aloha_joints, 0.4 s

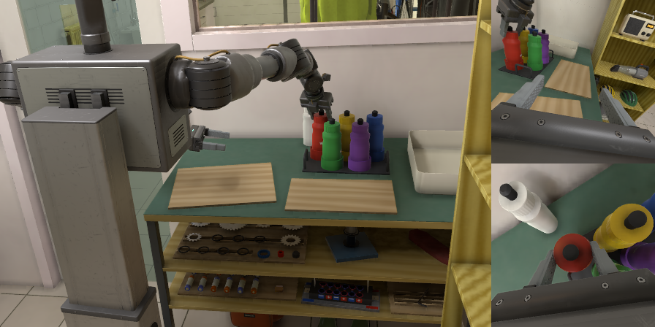R joints 88 24 -124 34 -39 9 -51, 800 -439 173, 51 -12 -85, -24 -97 -1, 57. L joints 64 16 -108 97 13 -2 -118, 469 -154 199, 14 -98 -17, -99 -15 0, 95. Torso joints 924. Base. Camera -1033 -645 830, 88 25 -41, 24 -97 -7
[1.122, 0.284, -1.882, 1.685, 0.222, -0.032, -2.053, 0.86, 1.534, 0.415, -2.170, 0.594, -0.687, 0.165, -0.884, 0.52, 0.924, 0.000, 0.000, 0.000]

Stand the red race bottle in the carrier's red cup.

[1.122, 0.282, -1.882, 1.682, 0.222, -0.031, -2.052, 0.86, 1.524, 0.408, -2.175, 0.578, -0.681, 0.164, -0.887, 0.43, 0.924, 0.000, 0.000, 0.001]
